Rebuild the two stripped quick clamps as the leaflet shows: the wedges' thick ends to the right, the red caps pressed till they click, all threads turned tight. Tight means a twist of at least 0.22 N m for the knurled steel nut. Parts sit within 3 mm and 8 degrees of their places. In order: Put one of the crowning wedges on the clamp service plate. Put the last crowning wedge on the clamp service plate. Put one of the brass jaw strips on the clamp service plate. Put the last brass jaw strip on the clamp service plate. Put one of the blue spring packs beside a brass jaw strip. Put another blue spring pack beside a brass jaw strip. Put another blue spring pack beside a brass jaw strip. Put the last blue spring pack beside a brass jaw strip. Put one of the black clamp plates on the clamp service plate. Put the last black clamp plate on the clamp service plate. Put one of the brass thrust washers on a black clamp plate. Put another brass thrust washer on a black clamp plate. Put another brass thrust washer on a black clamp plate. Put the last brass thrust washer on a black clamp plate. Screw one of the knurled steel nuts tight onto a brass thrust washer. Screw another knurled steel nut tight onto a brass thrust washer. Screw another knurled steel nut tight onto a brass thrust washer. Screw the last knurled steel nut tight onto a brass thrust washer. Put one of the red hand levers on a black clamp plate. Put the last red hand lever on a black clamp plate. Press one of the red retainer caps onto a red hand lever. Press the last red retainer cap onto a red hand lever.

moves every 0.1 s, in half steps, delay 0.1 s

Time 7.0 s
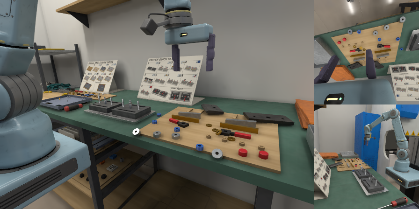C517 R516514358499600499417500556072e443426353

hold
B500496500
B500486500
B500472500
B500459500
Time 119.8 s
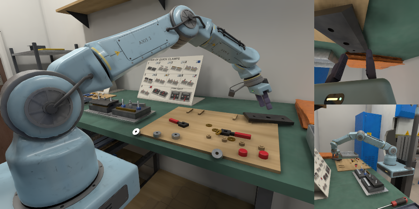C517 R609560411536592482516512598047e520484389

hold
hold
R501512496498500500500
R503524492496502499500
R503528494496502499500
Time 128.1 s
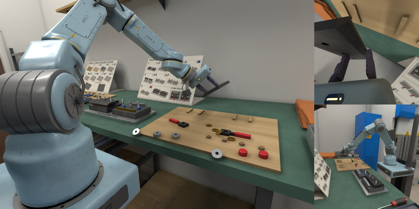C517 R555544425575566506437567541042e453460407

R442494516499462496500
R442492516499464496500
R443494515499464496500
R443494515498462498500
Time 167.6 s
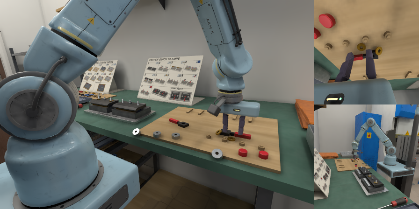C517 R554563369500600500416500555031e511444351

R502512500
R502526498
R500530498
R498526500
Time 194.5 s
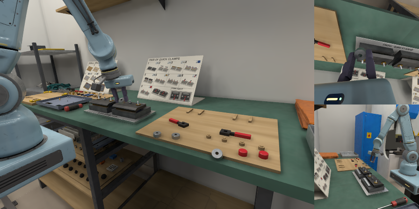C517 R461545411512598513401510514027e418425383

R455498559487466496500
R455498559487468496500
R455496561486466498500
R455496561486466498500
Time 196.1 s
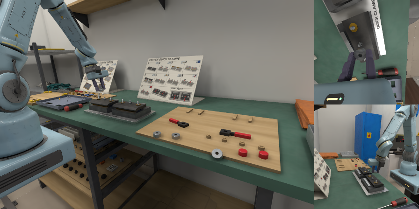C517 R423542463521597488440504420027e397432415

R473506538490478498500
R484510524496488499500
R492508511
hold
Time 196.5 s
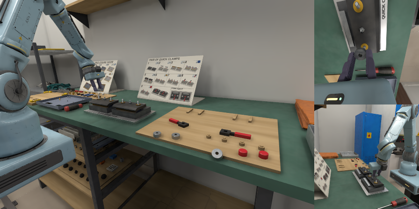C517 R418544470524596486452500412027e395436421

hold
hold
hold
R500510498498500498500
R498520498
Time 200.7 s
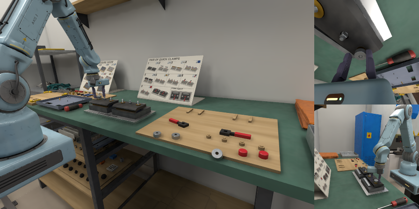C517 R416554471501600500415500447037e404438422

hold
hold
R495500517
R495500532
R506500536502500500500
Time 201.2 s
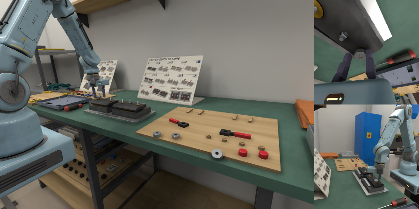C517 R416554471500600499415500447037e404438423

R523500528
R537500521
R541500511
R536500492
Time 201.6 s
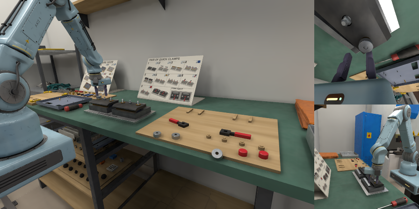C517 R418554478500600500415500447037e406441426

R531500473
R523500461
R513500462
R496502467
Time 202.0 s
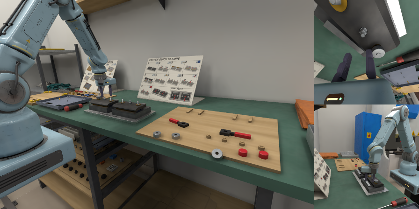C517 R425554475500600501415500448037e409440424

R480502472
R471500481
R468500488
R466500506
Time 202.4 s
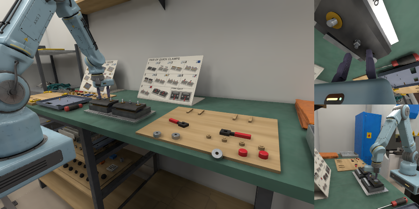C517 R422554469500600500415500448037e408438421

R469500525
R477500539
R489500541
R506500534
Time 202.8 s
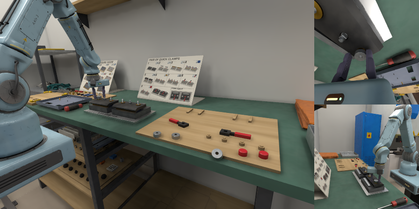C517 R416554472500600499415500447037e404439423

R523500530
R537500523
R541500511
R534500490
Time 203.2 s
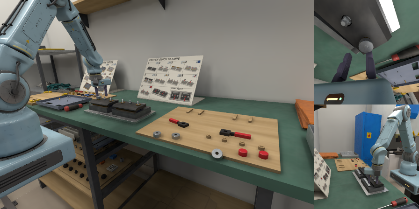C517 R418554478500600500415500447037e406441426

R529500473
R523500461
R515500462
R496500465
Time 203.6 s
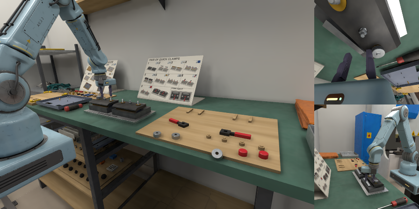C517 R425554475500600501415501448037e409440424

R480500472
R471500481
R468500488
R468500507
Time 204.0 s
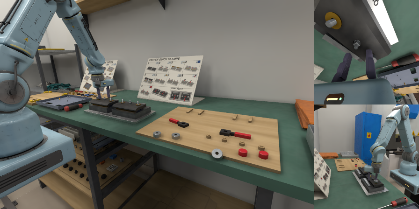C517 R422555469500600500415500448037e408438421

R471500525
R477500539
R489500541
R506500536
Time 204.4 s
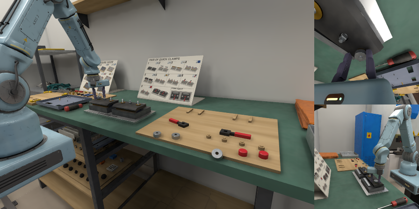C517 R416555472500600499415500447037e405439423

R523500530
R537500523
R541500509
R536500490
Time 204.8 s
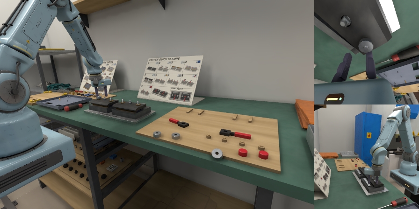C517 R418555478500600500415500447037e406441426

R533500473
R529500460
R523500459
R504500462
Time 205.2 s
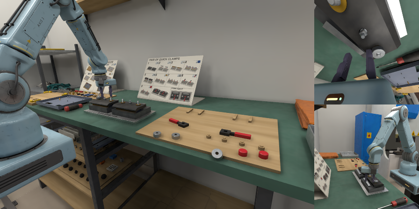C517 R425555474500600500415500448037e410441424

R481500468
R464500475
R462500485
R464500506
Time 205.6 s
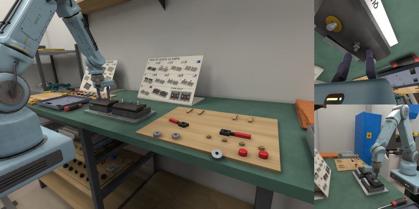C517 R422555468500600500415500447037e409438421

R469500525e477506516
R482500523
hold
hold
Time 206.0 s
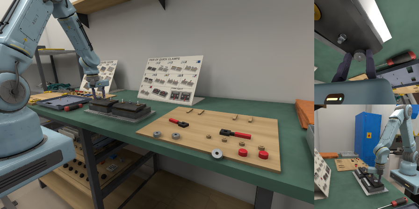C517 R416555470500600500415500447037e404438423

hold
R503500494500454500500
R508500489500408500500
R514500490500390500500
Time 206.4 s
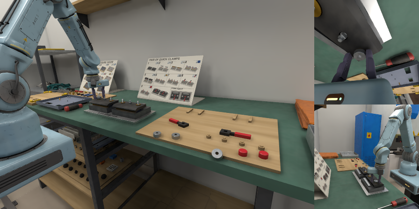C517 R416555470500600500423500437037e406438422

R513500494500388500500
R514500498500390500500
R514500502500398498500
R510500504500434500500
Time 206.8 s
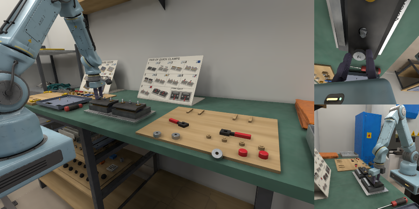C517 R419555469500600500494500400037e416439419

R502500502500476500479
hold
hold
hold
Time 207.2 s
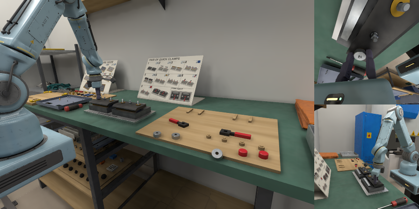C517 R420555469500600500524500403028e419439419

R500502498
hold
hold
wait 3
R498502498500524502500
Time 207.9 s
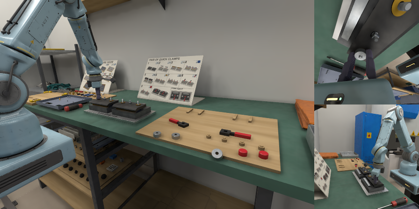C517 R420555470500600500524500403027e419439419

R496502497500546502500
R494502497500554500500
R494502499500556500500
R494502499500556500500
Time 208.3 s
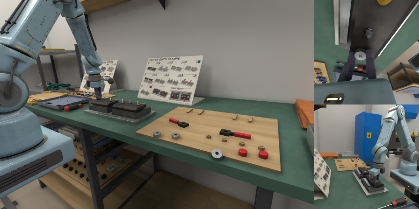C517 R419555469500600500493500400026e416439419

R496502499500554500500
R496502501500554500500e472498507
R496502501500554500500
R496500501500554500500
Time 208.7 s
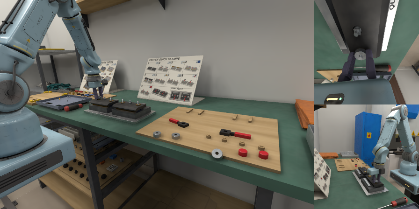C517 R417555470500600500454500411026e411438421

R498500502500554500500
R497500504500554500500
R497500504500554500500
R497500504500556502500
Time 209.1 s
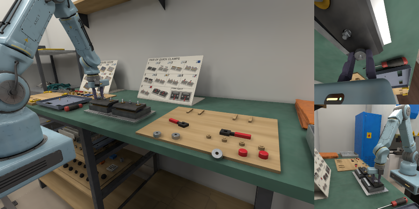C517 R416555471500600500424500436026e407438422

R499500504500556502500
R499500504500554500500
R499500504500554500500
R501500504500554500500
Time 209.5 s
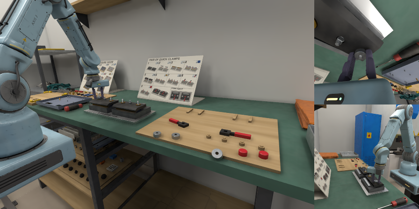C517 R416555472500600500404500471026e403438423

R501500504500554502500
R501500504500554502500
R503500505500554502500
R503500505498554502500
